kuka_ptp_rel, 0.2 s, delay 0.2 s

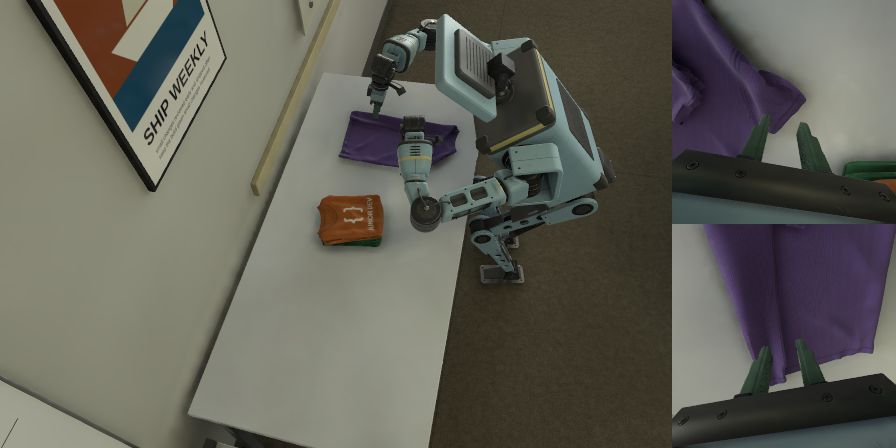R joints 123 45 -75 104 -94 92 -110, 559 -205 80, 15 11 -98, 20 97 14, 32. L joints 120 24 -74 116 91 -105 78, 429 62 72, 0 0 -100, 23 97 0, 36. Torso joints 251. Base. Camera 505 1331 1638, 10 -55 -83, -99 -3 -10

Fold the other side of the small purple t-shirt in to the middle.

R: PTP_REL {A1 0.52, A2 -3.53, A3 -0.64, A4 -4.02, A5 -0.45, A6 0.48, A7 -0.51}
L: PTP_REL {A1 1.62, A2 0.58, A3 -2.25, A4 0.24, A5 0.77, A6 2.10, A7 0.01}
